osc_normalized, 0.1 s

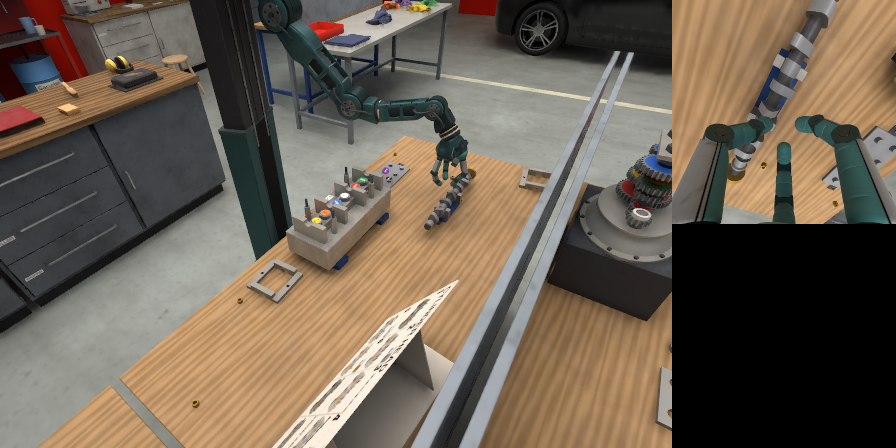R 629 -69 103, -1 0 -100, -94 34 1, 31, tips 0 -24 153, 21 12 153, -20 12 153. Base. Camera 619 -1139 799, -26 72 -65, 95 29 -6

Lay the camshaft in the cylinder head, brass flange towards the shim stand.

[0.005, 0.001, -0.035, 0.000, 0.000, 0.000, 0.58, 0.000, 0.000, 0.000, 0.000, 0.000, 0.000, 0.000, 0.000, 0.000, 0.000, 0.000, 0.000]
